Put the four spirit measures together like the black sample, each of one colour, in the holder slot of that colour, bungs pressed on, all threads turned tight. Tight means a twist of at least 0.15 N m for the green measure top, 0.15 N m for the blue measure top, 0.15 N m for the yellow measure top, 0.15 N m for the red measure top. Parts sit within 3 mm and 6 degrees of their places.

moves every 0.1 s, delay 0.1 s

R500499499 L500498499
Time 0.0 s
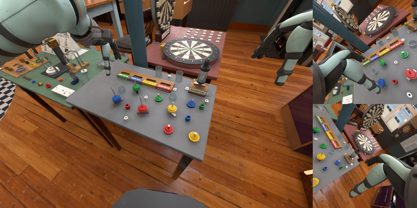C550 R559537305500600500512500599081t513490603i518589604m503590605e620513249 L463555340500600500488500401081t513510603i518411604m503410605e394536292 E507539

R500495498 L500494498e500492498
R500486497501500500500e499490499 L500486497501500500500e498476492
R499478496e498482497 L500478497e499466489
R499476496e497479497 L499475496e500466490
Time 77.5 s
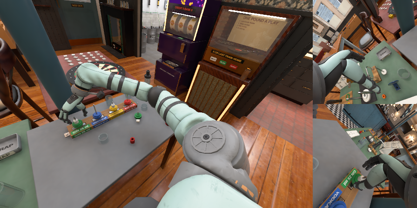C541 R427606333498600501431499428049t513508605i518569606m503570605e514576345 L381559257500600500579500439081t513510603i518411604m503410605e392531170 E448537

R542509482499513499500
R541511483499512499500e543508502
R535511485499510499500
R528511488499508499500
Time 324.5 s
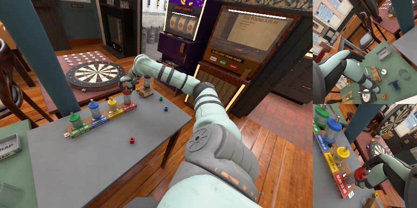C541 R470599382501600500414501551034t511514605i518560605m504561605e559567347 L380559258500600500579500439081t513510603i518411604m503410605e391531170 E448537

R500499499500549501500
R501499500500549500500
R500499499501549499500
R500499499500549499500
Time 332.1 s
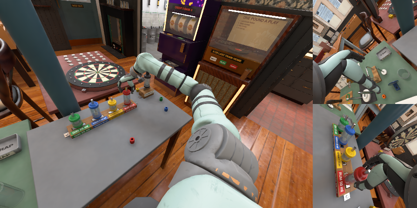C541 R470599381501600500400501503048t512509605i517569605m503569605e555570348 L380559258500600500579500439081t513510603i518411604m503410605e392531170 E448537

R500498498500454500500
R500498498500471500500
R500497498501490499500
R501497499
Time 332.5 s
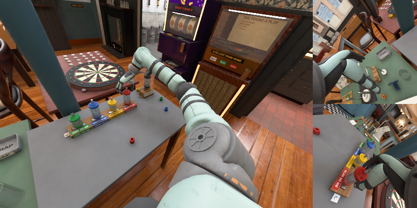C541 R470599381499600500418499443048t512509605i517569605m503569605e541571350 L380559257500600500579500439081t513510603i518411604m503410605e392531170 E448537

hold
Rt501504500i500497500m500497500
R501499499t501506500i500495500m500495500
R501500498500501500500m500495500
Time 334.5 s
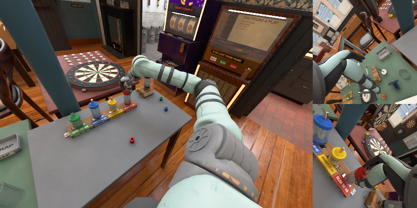C541 R470600381501600500425501566034t512516605i517563606m503562605e559565348 L380559258500600500579500439081t513510603i518411604m503410605e392531170 E448537

R501499500500549499500
R501499500500549499500
R500499499501549499500
R500499499501545499500
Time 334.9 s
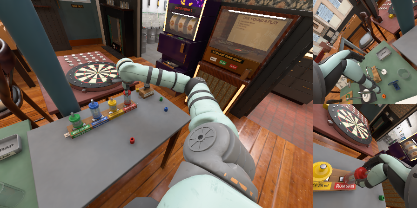C541 R470600382500600499490501600034t513516605i517563606m503562605e547564351 L380559258500600500579500439081t513510603i518411604m503410605e392531170 E448537

R501498500501527499500
R501498500501509499500
R501498499
hold
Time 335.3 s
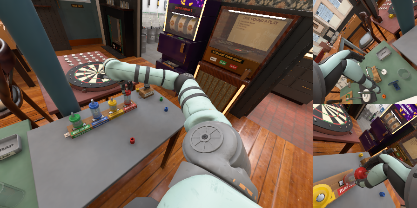C541 R470600382500600500533500594034t513516605i517563606m503562605e538562351 L380559258500600500579500439081t513510603i518411604m503410605e392531170 E448537

Rt502516497i500489498m500494499
Rt500506499i500496499m500498499
R501499499500498500500t500499500i500501500m500501500
R501499499500497500500t500499500
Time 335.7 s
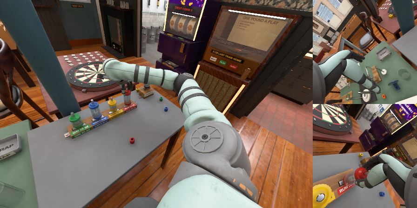C541 R470600382500600500532499595035t513515605i517563606m503562605e537562352 L380559258500600500579500439081t513510603i518411604m503410605e392531170 E448537

R501498499500495500500t500498500i500502500m500502500
R500498499500488500500t500498500i500502500m500503500
R500498499500479500500t500495500i500506500m500506500
R501498499499466500500i500505500
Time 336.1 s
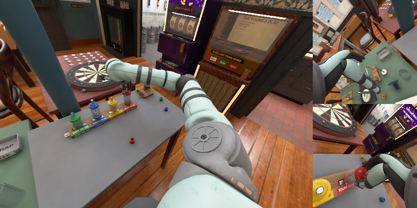C541 R470600382500600500518500598040t513513605i517566606m503565605e540563351 L380559258500600500579500439081t513510603i518411604m503410605e392531170 E448537

R502498499499456500500t500497500i500503500
R501498499500451500500
R501498498500450501500e529504493
R501498499500450501500
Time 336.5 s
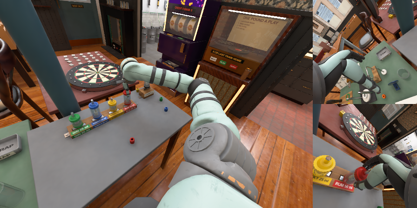C541 R470600381502600500453501588047t513509605i517570606m503569605e553564349 L380559258500600500579500439081t513510603i518411604m503410605e392531170 E448537

R500498500499450501500
R500498500499451501500
R501498499499451501500e490516500
R501498499499451500500
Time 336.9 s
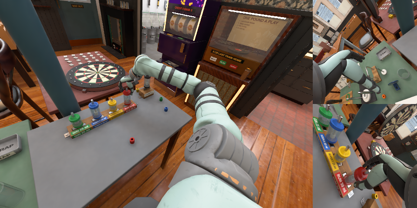C541 R470600382501600500405501532047t513509605i517570606m503569605e559566347 L380559258500600500579500439081t513510603i518411604m503410605e392531170 E448537

R500498499500450500500
R500498498500450500500
R500498498499454500500
R500498498499471500500
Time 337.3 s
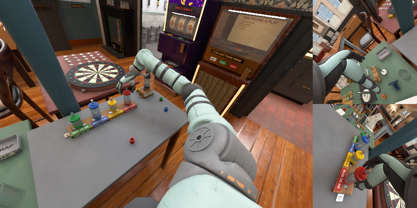C541 R470600382500600500409501458047t513509605i517570606m503569605e548571349 L380559258500600500579500439081t513510603i518411604m503410605e392531170 E448537

R500498498500490500500
hold
hold
hold
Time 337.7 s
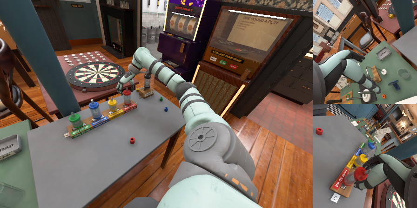C541 R470600381500600500418500443047t513509605i517570606m503569605e541570350 L380559257500600500579500439081t513510603i518411604m503410605e392531170 E448537

hold
Rt500506500i500496500m500495500
hold
R501498498501501500500i500495500m500495500
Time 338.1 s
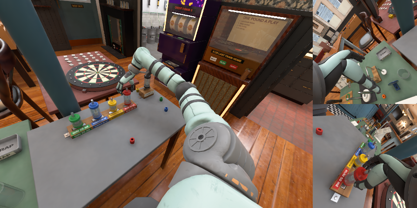C541 R470600381500600500418500443044t513511605i517568606m503567605e541570350 L380559258500600500579500439081t513510603i518411604m503410605e392531170 E448537

R501498498501502500500t500505500i500495500m500495500
R501499499500502500500t500499500i500494500m500495500
R500499499500502500500i500499500m500495500
R500499499500504500500t500505499i500497499m500499499
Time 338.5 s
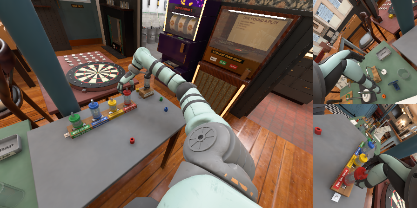C541 R470600381500600500416500445037t512513605i517564606m503562606e542571350 L380559258500600500579500439081t513510603i518411604m503410605e392531170 E448537

R501499499500507500500t501515498i500493499m500498499
R501499499500515500500t502521495i500489497m501496498
R501498499500523500500t502519496
R501498499500534500500t502519495i500487497m500493498
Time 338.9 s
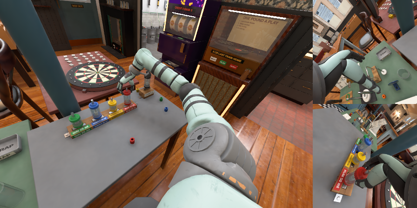C541 R470600381501600500408501461034t512516604i518563605m503562605e545571349 L380559258500600500579500439081t513510603i518411604m503410605e392531170 E448537

R501498499501544500500t502520495i499486497m500491498e529497495
R501498498501547500500
R500498498501548501500
R500498499501548501500
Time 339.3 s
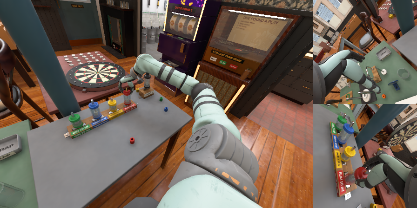C541 R470600382502600500403502526033t512516604i518563605m503561605e557569348 L380559258500600500579500439081t513510603i518411604m503410605e392531170 E448537

R500499499500548501500e498493502
R501499499500548501500
R501498499501549500500
R500499500501549499500
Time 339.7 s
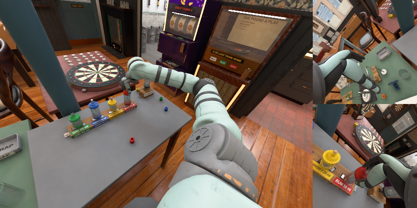C541 R470600381500600500446501584033t512516604i518563605m503561605e558564348 L380559258500600500579500439081t513510603i518411604m503410605e392531170 E448537

R500499500501548499500
R501498499501548500500
R501498499501545499500
R501498499501528499500
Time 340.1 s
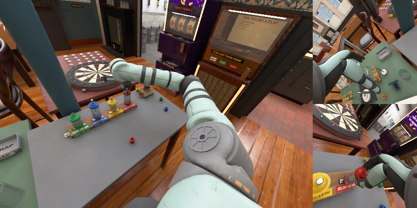C541 R470600382499600500517500599033t513516604i518562605m503561605e544563351 L380559258500600500579500439081t513510603i518411604m503410605e392531170 E448537

hold
R501498499500501499500
Rt503521495
Rt502516496i499490498m500494498
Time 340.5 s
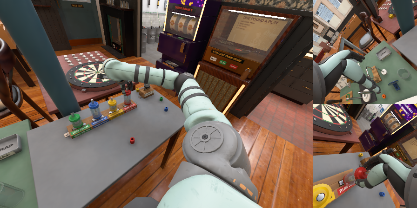C541 R470600382500600501532499595033t513516604i518562605m503561605e538562351 L381559257500600500579500439081t513510603i518411604m503410605e392531170 E448537

R501498499500499500500t501505499i500497499m500498499
R501498499500498500500t499500500i500501500m500501500
R501498499500497500500t500499500i500501500m500502500
R500498499500495500500t499499500i500502500m500502500
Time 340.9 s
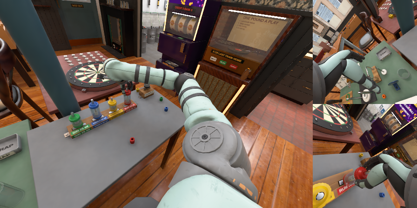C541 R471600382501600500530499595036t513514604i518564605m503562605e538562351 L380559257500600500579500439081t513510603i518411604m503410605e392531170 E448537

R500498499500488500500t500498500i500502500m500503500
R501498499500479500500t500495500i500506500m500506500
R501498499500467500500i500505500
R501498499499456500500t500497500i500503500
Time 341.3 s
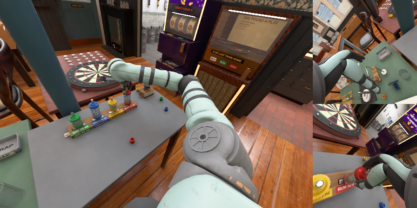C541 R470600382501600500506500600044t513511604i518568605m503567605e542563351 L381559257500600500579500439081t513510603i518411604m503410605e392531170 E448537

R501498499499451500500m501502500
R501498499500450501500
R501498499500450501500e522503494
R501498499499450501500
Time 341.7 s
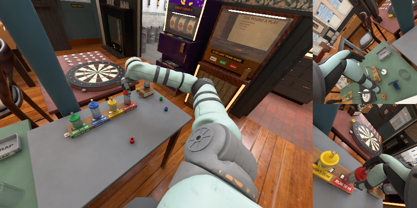C541 R470600381502600500437501577048t513509604i518570605m504569605e556564349 L380559258500600500579500439081t513510603i518411604m503410605e392531170 E448537

R500498500499451501500
R500498500499451501500e490516500
R501498499499451500500
R501499498500450500500
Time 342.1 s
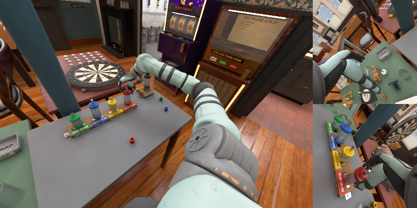C541 R470600382501600500401501513048t513509604i518570605m504569605e558568347 L380559258500600500579500439081t513510603i518411604m503410605e392531170 E448537

R500498498500450500500
R500498498500454500500
R500498498500471500500
hold
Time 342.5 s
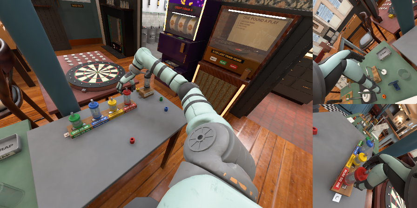C541 R470600381499600500416500446048t513509604i518570605m504569605e544570349 L380559257500600500579500439081t513510603i518411604m503410605e392531170 E448537

hold
hold
hold
hold
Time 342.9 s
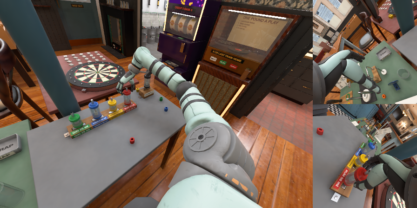C541 R470599381500600500418500443048t513509604i518570605m504569605e541570350 L380559257500600500579500439081t513510603i518411604m503410605e392531170 E448537

R499499499t500506500i500495500m500495500
R499499500500501499500
Ri500495500m500495500
R501498498500501500500t500499500i500495500m500495500
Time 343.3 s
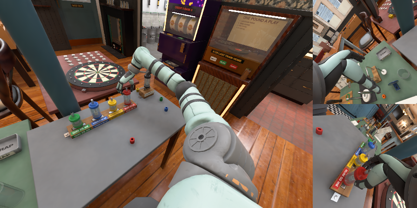C541 R470600382501600500417501444040t513513605i518566605m504565605e541570350 L380559257500600500579500439081t513510603i518411604m503410605e392531170 E448537

R501498498500502500500i500495500m500495500
R501499499500503500500i500501500m500495500
R501499499500504500500m500495500
R500498499500507500500t500502500i500499500m500499500
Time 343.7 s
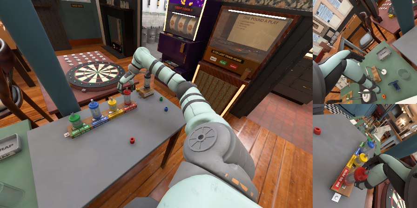C541 R470600382501600500416501446039t513511605i518564605m504561606e542570350 L380559257500600500579500439081t513510603i518411604m503410605e392531170 E448537

R500498499500514500500t501509499i500493499m500498499
R501499499501523500500t501513499i500491499m500497499
R502499499501534500500t501512498m500496498
R502498499501543501500t501513498i499492499m500495498e530498495
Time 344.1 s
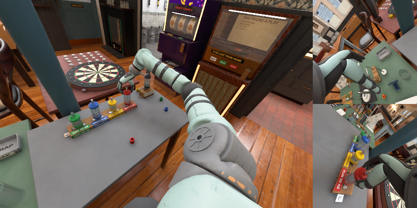C541 R470600381502600500404502472035t513514604i518562605m504560605e548570349 L381559257500600500579500439081t513510603i518411604m503410605e392531170 E448537

R501498499501547501500t501514497i499491498m500494498
R500499499500548501500t501516497i499489498m500493498
R500499499500548501500t501518496i499488497m500492498
R500499499501548500500i499488497e497491502
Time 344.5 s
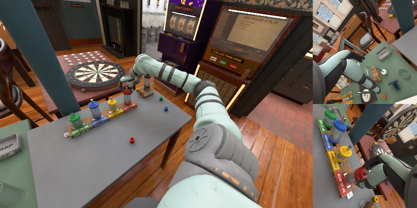C541 R470600382501600500409501542034t513515604i518561605m504560605e559566347 L380559257500600500579500439081t513510603i518411604m503410605e392531170 E448537

R500498499501548500500
R501498499501548500500
R501499500501548500500
R501498500501548500500
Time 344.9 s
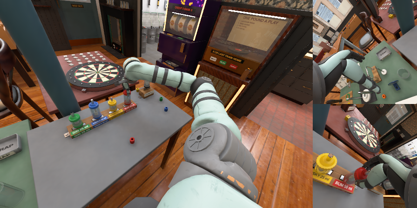C541 R470600382501600499461501592034t512514604i518561605m503560605e555563349 L380559258500600500579500439081t513510603i518411604m503410605e392531170 E448537

R501498499501548499500
R500498499501544499500
R500498499501527499500
R500498499501509499500
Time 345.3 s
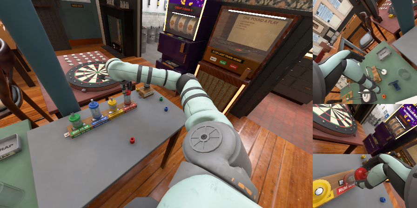C541 R470600382500600500527500596034t512514604i518561605m503560605e540562351 L380559258500600500579500439081t513510603i518411604m503410605e392531170 E448537

hold
hold
R501498499500499500500t501514497i500491498m500495498
R501498499500498500500t500505500i500497500m500498500
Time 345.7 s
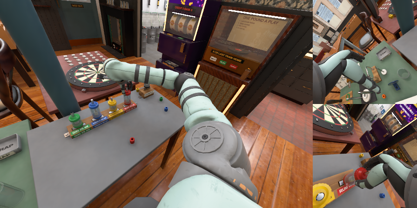C541 R470600382500600501530499595034t512514604i518561605m503560605e538561352 L381559257500600500579500439081t513510603i518411604m503410605e392531170 E448537

R501498499500497500500t500499500i500501500m500501500
R501498499500495500500t500499500i500501500m500501500
R501498499500488500500t500499500i500502500m500502500
R500498498500479500500t500498500i500502500m500503500
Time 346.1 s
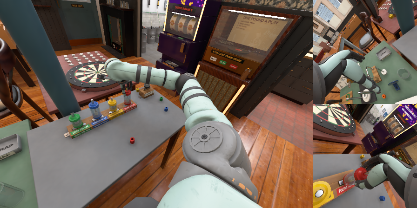C541 R470600382500600500523500597037t512512604i518563605m503561605e539562351 L381559257500600500579500439081t513510603i518411604m503410605e392531170 E448537

R501498499499467500500t500495500i500505500m500507500
R501498499499456500500t500495500i500505500m500507500
R501498499500452500500t500498500i500504500
R501498499500451501500t500501500e528503493
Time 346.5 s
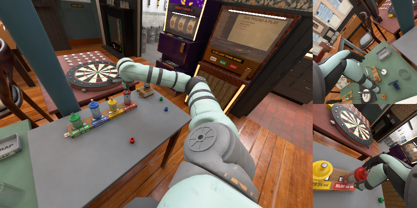C541 R470600382501600500468501595047t512508604i518567605m503568606e550563350 L380559257500600500579500439081t513510603i518411604m503410605e392531170 E448537

R501498499499450501500i500501500
R501498499499451501500i500501500
R500498499499451501500
R500498499499451501500e489517501
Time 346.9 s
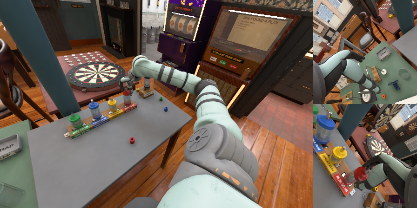C541 R470600382502600500412501547047t512509604i518568605m503569605e559564348 L380559258500600500579500439081t513510603i518411604m503410605e391531170 E448537

R500499499499452501500
R500499499500451500500
R500497499500451500500
R500497498499454500500
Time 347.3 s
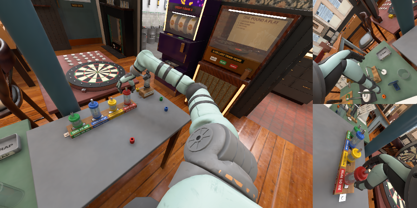C541 R470600382501600500403501474047t512510604i518569605m503569605e552570348 L380559257500600500579500439081t513510603i518411604m503410605e392531170 E448537

R500498498500471500500
hold
hold
hold
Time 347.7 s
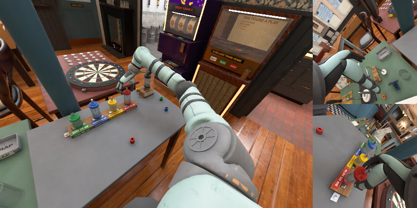C541 R470599382500600500418500443047t512510604i518569605m503569605e541569350 L381559257500600500579500439081t513510603i518411604m503410605e392531170 E448537

hold
hold
R500499498t500505500i500495500m500495500
R500499498500501500500
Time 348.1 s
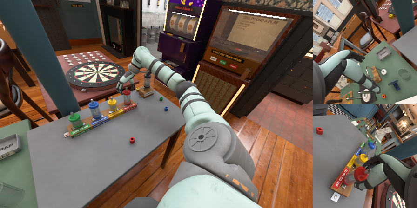C541 R470599382500600500418500443047t512510604i518569605m503569605e541569350 L381559257500600500579500439081t513510603i518411604m503410605e392531170 E448537

R501498498t500505500i500495500m500495500
R501498498500501500500t500501500i500495500m500494500
R501499499500502500500t500499500i500501500m500494500
R501499499500503500500i500501500m500494500
